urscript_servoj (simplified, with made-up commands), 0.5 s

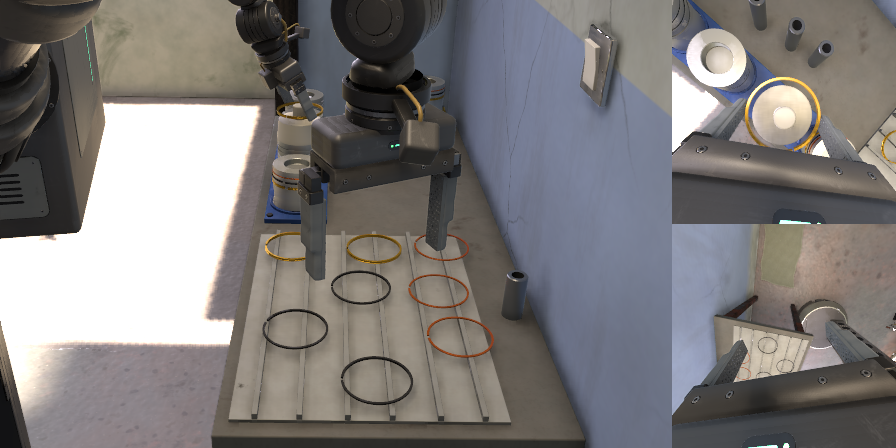R joints 150 51 -137 120 -77 31 -138, 418 -402 375, 0 0 -100, -97 -26 0, 110. L joints 109 79 -123 106 -57 -18 -48, 490 568 165, 40 13 -91, 32 -95 0, 99. Torso joints 793. Base. Camera 270 -943 700, 17 86 -47, 98 -19 2
right: servoj([2.6103, 0.8952, -2.3915, 2.0961, -1.3444, 0.5344, -2.4030])
right: rq_move(0)
left: servoj([1.8973, 1.3703, -2.1475, 1.8552, -0.9875, -0.3084, -0.8353])
left: rq_move(25)
set_torso([0.793])
set_base([0.000, 0.000, 0.0000])

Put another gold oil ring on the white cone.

right: servoj([2.6103, 0.8942, -2.3907, 2.0970, -1.3441, 0.5349, -2.4010])
left: servoj([1.7961, 1.3547, -2.1704, 1.8326, -0.8639, -0.3502, -0.8624])
left: rq_move(9)
set_base([0.000, 0.000, -0.0001])
